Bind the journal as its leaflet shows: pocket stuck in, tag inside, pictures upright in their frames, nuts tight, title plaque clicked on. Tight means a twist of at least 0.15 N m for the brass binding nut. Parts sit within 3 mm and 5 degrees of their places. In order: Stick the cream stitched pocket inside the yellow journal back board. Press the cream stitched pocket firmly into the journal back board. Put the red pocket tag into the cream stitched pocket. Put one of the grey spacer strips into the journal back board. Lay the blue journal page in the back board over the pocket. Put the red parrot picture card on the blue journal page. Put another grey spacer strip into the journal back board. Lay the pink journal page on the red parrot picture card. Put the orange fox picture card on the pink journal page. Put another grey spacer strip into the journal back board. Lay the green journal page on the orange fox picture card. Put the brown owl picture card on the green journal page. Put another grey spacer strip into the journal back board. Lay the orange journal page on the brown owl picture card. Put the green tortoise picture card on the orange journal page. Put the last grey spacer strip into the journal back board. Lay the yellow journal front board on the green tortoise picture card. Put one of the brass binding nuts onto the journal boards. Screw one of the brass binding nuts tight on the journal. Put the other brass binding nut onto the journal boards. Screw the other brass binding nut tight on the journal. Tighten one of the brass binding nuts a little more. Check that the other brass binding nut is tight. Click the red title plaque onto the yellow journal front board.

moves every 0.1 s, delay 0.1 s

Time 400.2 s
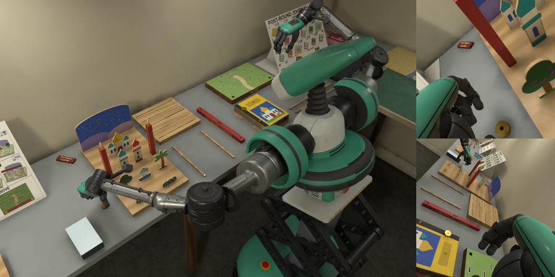C543 R581683587477597488414474457036t515522625i523573625m506572625r490540566l479539559e669683563 L407736428500600500564500423023t517480607i516427608m507457574r490460566l479461559e497676377

L503522501
L502526501
L501523500
L500517500
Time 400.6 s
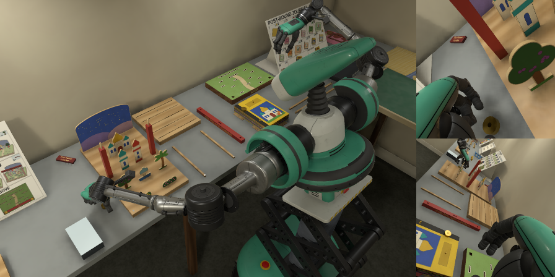C543 R581683587477597488414474457036t515522625i523573625m506572625r490540566l479539559e669683563 L408745429500600500564500423023t517480607i516427608m507457574r490460566l479461559e496678378

L500510500
L501506500
L501503500
hold
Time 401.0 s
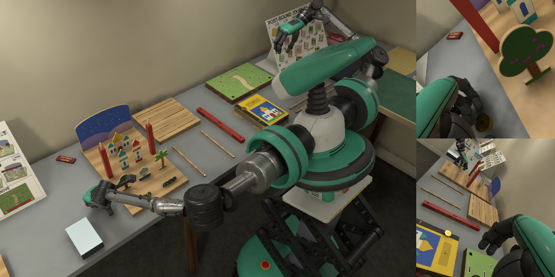C543 R581683587477597488414474457036t515522625i523573625m506572625r490540566l479539559e669683563 L408749429500600500564500423023t517480606i517427607m507457574r490460566l479461559e496679378

hold
L500503500t501494500i501505501
Lt501489500i501511501
L501504500t501489500i501512501
Lt500492500i501511500
Lt500500501i500500499
